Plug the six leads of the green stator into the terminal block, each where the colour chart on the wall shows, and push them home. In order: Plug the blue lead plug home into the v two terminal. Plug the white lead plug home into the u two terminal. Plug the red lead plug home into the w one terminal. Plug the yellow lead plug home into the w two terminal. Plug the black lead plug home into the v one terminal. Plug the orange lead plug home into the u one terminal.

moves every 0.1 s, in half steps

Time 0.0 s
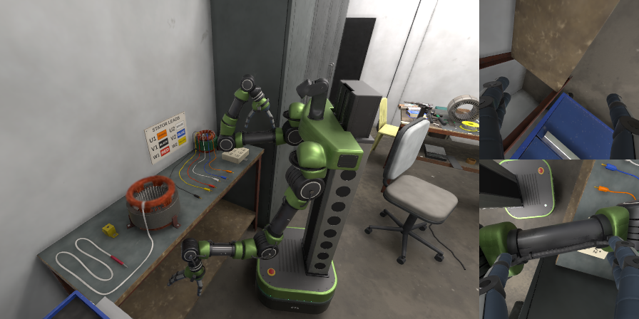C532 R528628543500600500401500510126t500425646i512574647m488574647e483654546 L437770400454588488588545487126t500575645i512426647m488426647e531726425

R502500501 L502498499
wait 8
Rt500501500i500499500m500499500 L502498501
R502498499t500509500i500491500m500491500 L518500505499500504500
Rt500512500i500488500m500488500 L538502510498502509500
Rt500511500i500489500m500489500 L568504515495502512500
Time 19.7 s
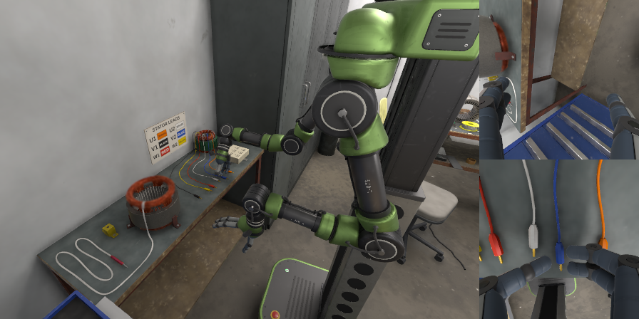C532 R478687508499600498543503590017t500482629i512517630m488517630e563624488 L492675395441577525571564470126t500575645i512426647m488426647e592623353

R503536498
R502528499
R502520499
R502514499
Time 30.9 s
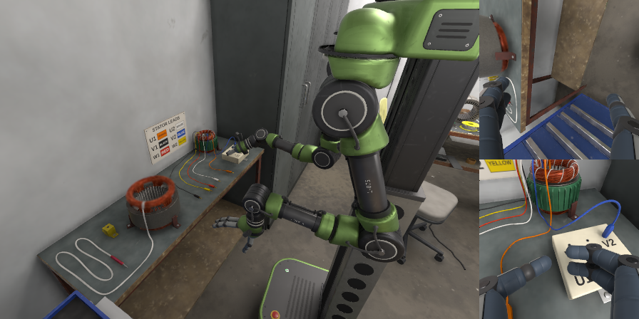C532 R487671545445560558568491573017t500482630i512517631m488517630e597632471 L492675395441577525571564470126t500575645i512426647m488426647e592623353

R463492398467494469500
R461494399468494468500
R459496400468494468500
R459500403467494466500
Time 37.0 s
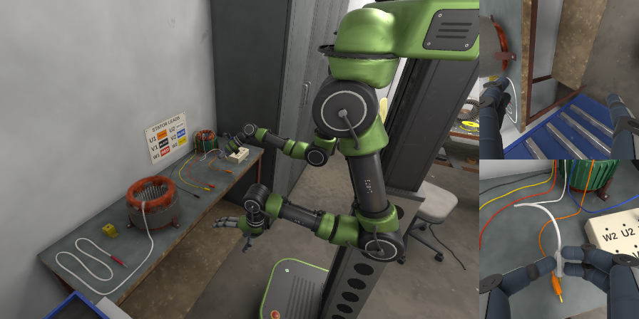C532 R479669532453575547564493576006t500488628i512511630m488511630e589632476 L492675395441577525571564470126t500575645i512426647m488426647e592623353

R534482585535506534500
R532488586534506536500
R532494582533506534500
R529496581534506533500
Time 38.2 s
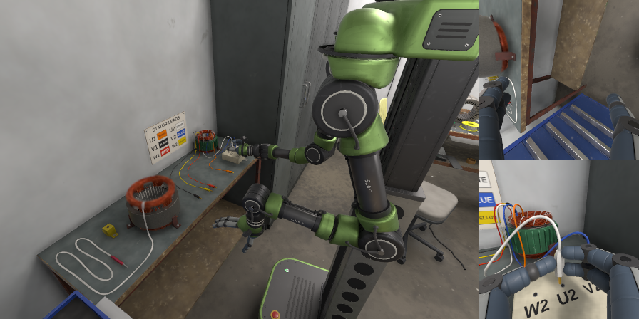C532 R487671568435505576576493565006t500488628i512511630m488511630e591632478 L492675395441577525571564470126t500575645i512426647m488426647e592623353

R498510513506502506500
hold
hold
hold
hold
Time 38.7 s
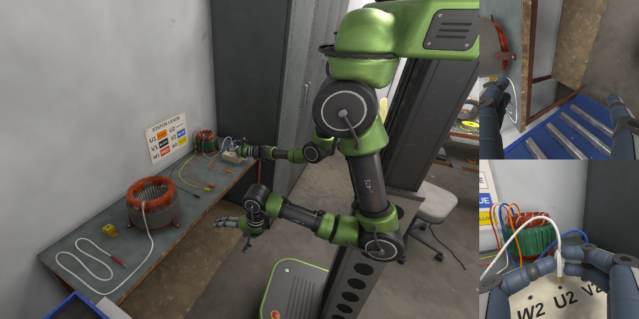C532 R487672570436503577576493564006t500488628i512511630m488511630e589632480 L492675395441577525571564470126t500575645i512426647m488426647e592623353

hold
R499498498
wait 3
R502502499
R503506501503500501500
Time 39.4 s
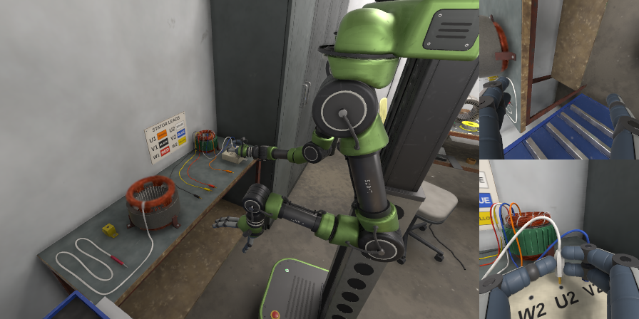C532 R487672569436503576576493564006t500488628i512511630m488511630e588632481 L492675395441577525571564470126t500575645i512426647m488426647e592623353

R503510501
R503512501
R502512499
R502514499
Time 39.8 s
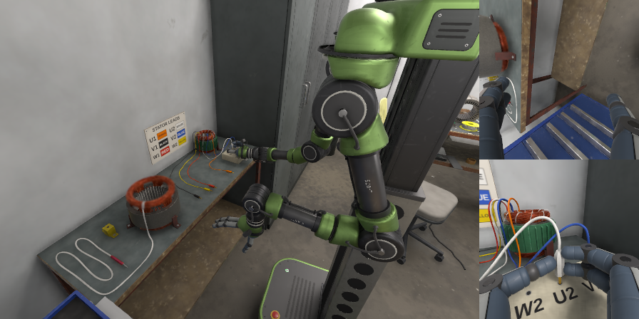C532 R487674570436502577576493564006t500488628i512511630m488511630e587631482 L492675395441577525571564470126t500575645i512426647m488426647e592623353

hold
hold
hold
R502510499t500509495i500492495m500492495
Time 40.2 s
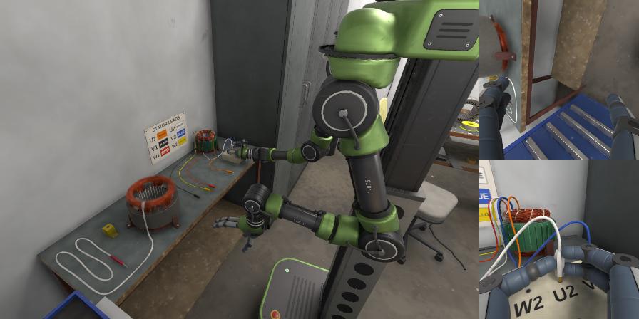C532 R487675570436502577576493564006t500488628i512511630m488511630e587631482 L492675395441577525571564470126t500575645i512426647m488426647e592623353

R502516499t500515490i500487492m500487492
R502520499t500517488i500485491m500485491
R502522499m500485491
R503524498
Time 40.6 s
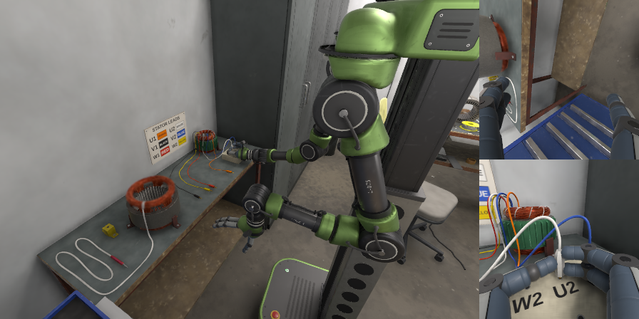C532 R487677570436501576576493564004t500489627i512511630m488511629e586631484 L492675395441577525571564470126t500575645i512426647m488426647e592623353

R503528498
R503526498497500499500
Rt500517488m500485492
hold
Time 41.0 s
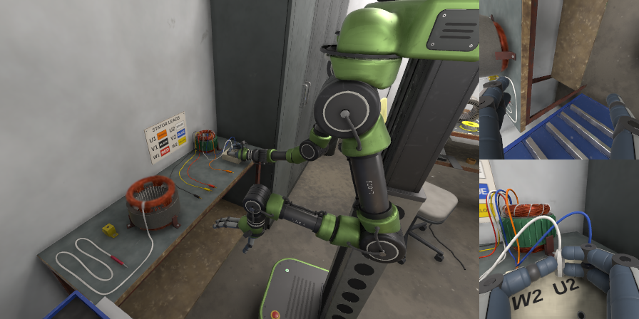C532 R487678570436503576576493564004t500490627i512511630m488511629e585631484 L493675395441577525571564471126t500575645i512426647m488426647e592623353

R503520498
hold
R503518498
R503510498
R503502498
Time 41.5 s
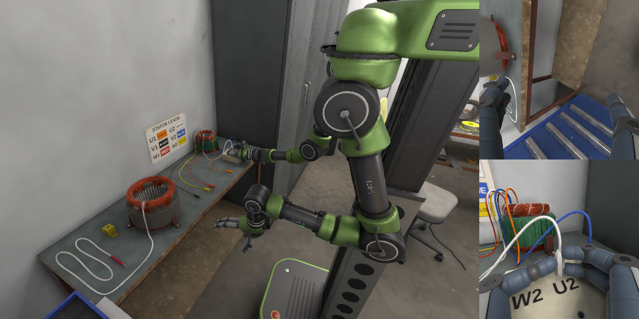C532 R487678570436503576576493564004t500490627i512511630m488511630e585631484 L492675395441577525571564471126t500575645i512426647m488426647e592623353

R503496498
R503494498
hold
R502494499
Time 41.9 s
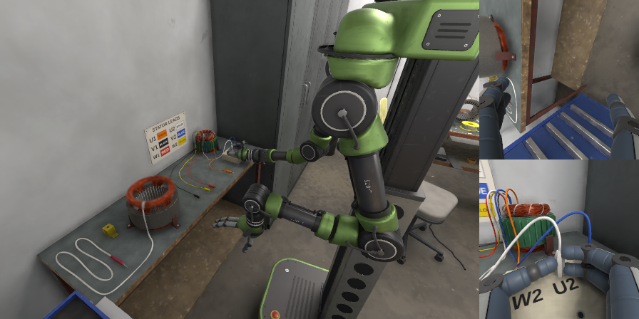C532 R487678570436503576576493564004t500490627i512511630m488511630e586631483 L492675395441577524571564470126t500575645i512426647m488426647e592623353

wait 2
Rt500509494i500492496m500492496
Rt500501500i500499500m500499500
Rt500499500i500501500m500501500
Rt500498500i500503500m500503500
Rt500497499i500504499m500504499
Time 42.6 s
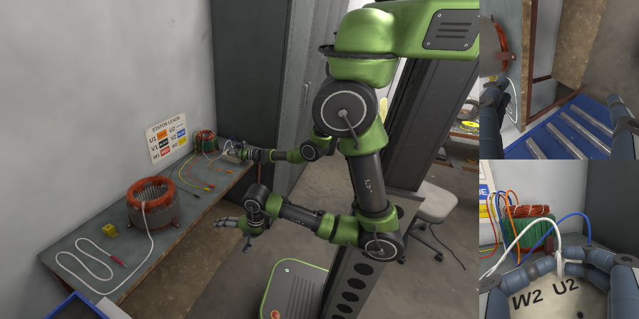C532 R487677570436503577576493564007t500488628i512512630m488512630e586631483 L492675395441577525571564470126t500575645i512426647m488426647e592623353

Ri500503500m500503500
Rm500502500
Rt500499500i500502500
R503498493499500498500t500498501i500502500m500501500
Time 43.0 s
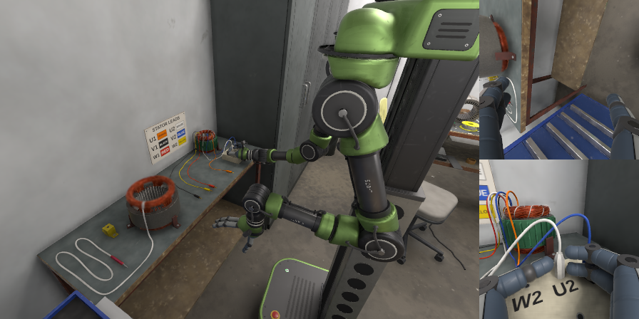C532 R487677570436502576576493564013t500485627i512516630m488515630e586631483 L492675395441577525571564470126t500575645i512426647m488426647e592623353

R506494487498500497500t500498502i500502501
R510490478492498491500t500498502m500501501
R511486468485496483500
R508482455481494477500t500499501
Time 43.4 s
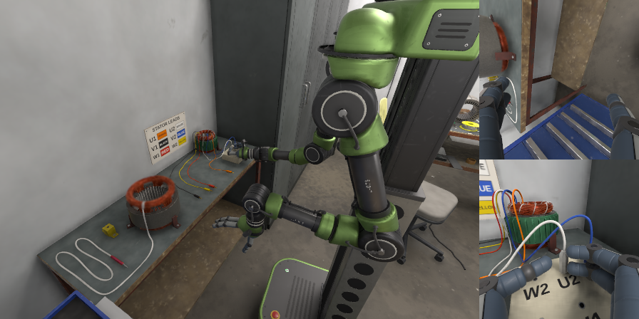C532 R488676566435511575575492566017t500483629i512517631m488517631e590632479 L492675395441577525571564470126t500575645i512426647m488426647e592623353

R502480442475492471500
R496480429473492467500
R490480419470492467500
R486482410470492467500
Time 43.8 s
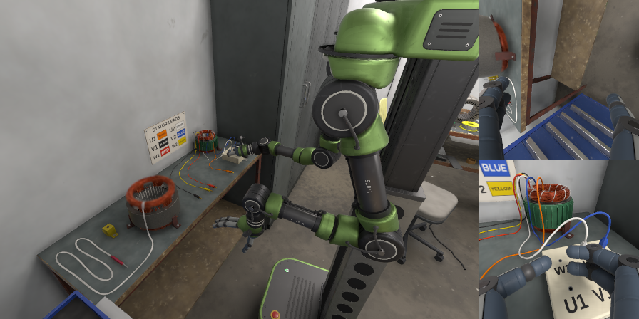C532 R487673553435536567569489572017t500482629i512517631m488517631e596632471 L492675395441577525571564470126t500575645i512426647m488426647e592623353

R480484404470492467500
R475488398471492464500
R471488396471494464500
R467490393471494464500
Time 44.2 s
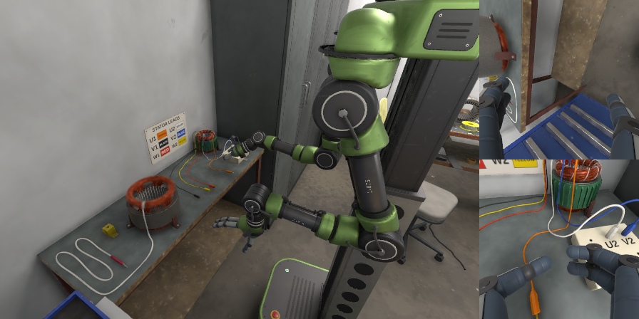C532 R482671534443560556563488577017t500482629i512517631m488517631e598632470 L492675395441577525571564470126t500575645i512426647m488426647e592623353

R466492392470492467500
R463494391470492467500
R461498392469492465500
R459498396469492465500
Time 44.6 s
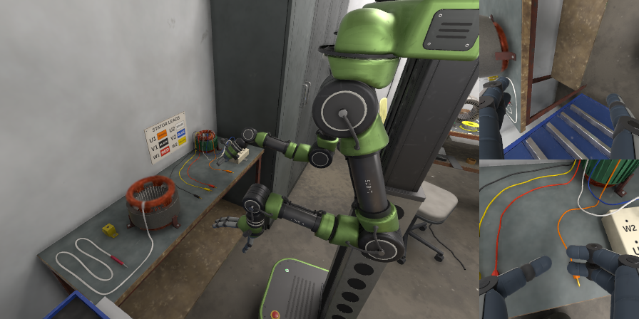C532 R476671515455579541557490582017t500482629i512517631m488517631e592632473 L492675395441577525571564470126t500575645i512426647m488426647e592623353

R459502403469492465500
R460506409469490465500
R463510417470490467500
R465514428470490467500
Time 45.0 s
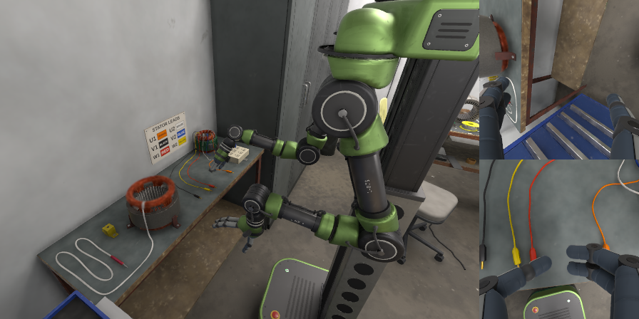C532 R469673498472593523550493586017t500482629i512517631m488517631e578630477 L492675395441577525571564470126t500575645i512426647m488426647e592623353

R468516437470492467500
R471520450470492467500
R477524463471492469500
R482524478476494473500
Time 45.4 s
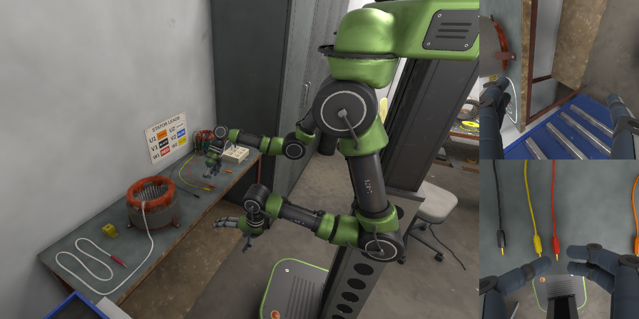C532 R464677489491599506545499589017t500482629i512517631m488517631e562625480 L492675395441577525571564470126t500575645i512426647m488426647e592623353

R489522490483494480500
R493518497488496489500
R499510498494498494500
hold
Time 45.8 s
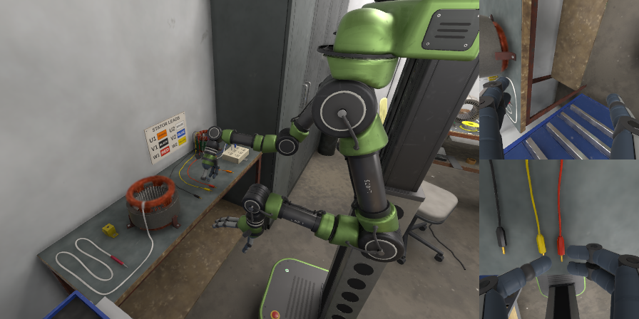C532 R463680489498600499543502590017t500482629i512517631m488517631e555622482 L492675395441577525571564470126t500575645i512426647m488426647e592623353

hold
hold
hold
R502520503498500501500
R501540506497502499500
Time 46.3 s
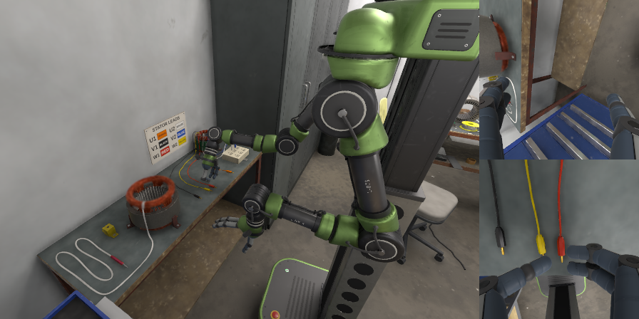C532 R463682489498600498543502590017t500482629i512517631m488517631e555622483 L492675395441577525571564470126t500575645i512426647m488426647e592623353

R503552505
R501548502
R502540499
R502530499
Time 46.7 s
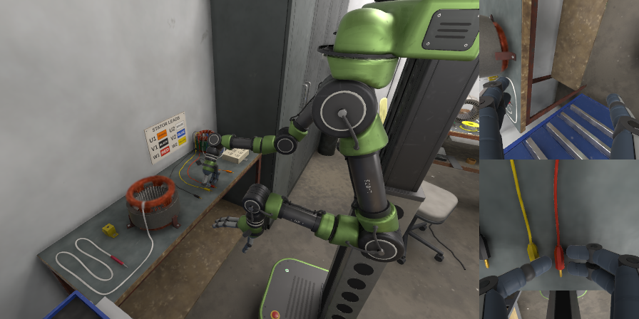C532 R463690489499600498544503590017t500482629i512517631m488517631e553621483 L492675395441577525571564470126t500575645i512426647m488426647e592623353

R502520499
R502514499
hold
hold
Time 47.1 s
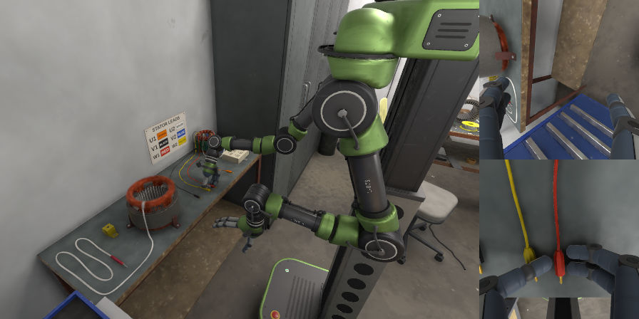C532 R463693489499600498544503590017t500483629i512517631m488517631e553620483 L492675395441577525571564470126t500575645i512426647m488426647e592623353

hold
R503502501t500499501
R503504501
Rt500498501
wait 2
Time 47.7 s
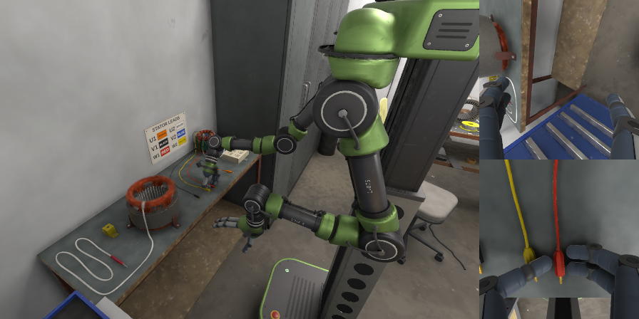C532 R463693489499600497544503590017t500483629i512517631m488516631e553620484 L492675395441577525571564470126t500575645i512426647m488426647e592623353

R502504499t500504501i500495500m500495500
hold
Ri500495500m500495500
Rt500505501i500495500m500495500
